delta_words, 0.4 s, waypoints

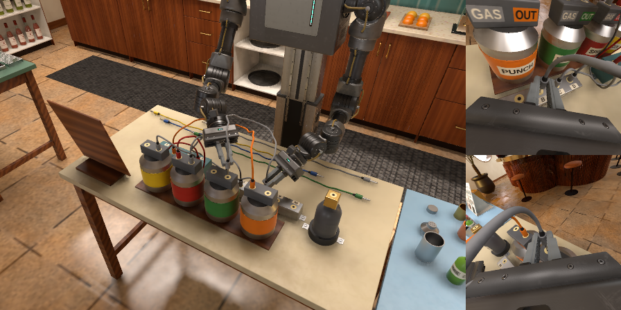R -16 688 810, 24 39 -89, -96 0 -26, 14. L 127 834 863, -76 52 -39, -46 1 89, 14. Base. Camera 935, 0 63 77, 100 0 0

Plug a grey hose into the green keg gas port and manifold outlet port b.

R right 1 down 1 near 1 close 14 L left 2 near 1 close 14 B500500500
